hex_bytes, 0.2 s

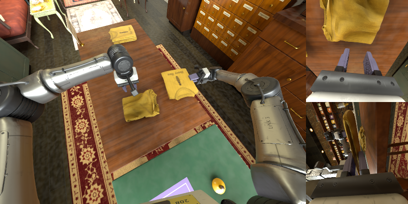R 240 520 419, -96 0 -27, 0 100 0, 13. L -117 432 298, -1 100 1, -96 0 -27, 40. Base. Head -10 64. Camera 570, 0 90 44, 100 0 0

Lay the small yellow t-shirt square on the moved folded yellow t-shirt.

8028207E3800800800FD980080080080080080093B800800800800800
